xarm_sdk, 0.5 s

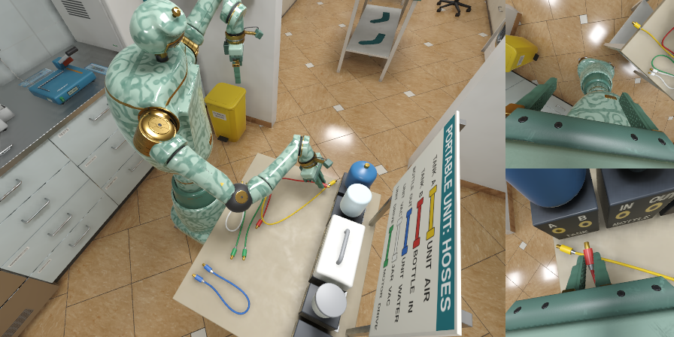R 616 -214 58, 49 -21 -85, -41 -91 -1, 15. L 291 137 337, 0 0 -100, 0 -100 0, 110. Base. Camera 380 -740 898, -4 58 -81, 100 1 -4
right.set_servo_cartesian([616.1, -214.2, 57.9, -179.5, -32.1, -24.6])
right.set_gripper_position(113)
left.set_servo_cartesian([291.0, 137.0, 336.7, 180.0, 0.0, 0.0])
left.set_gripper_position(850)
base.move(0.0, 0.0, 0.0)

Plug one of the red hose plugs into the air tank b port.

right.set_servo_cartesian([618.3, -216.1, 58.0, -179.3, -32.2, -24.9])
right.set_gripper_position(3)
left.set_servo_cartesian([290.6, 138.0, 336.3, 180.0, 0.0, 0.1])
base.move(0.1, 0.0, 0.0)
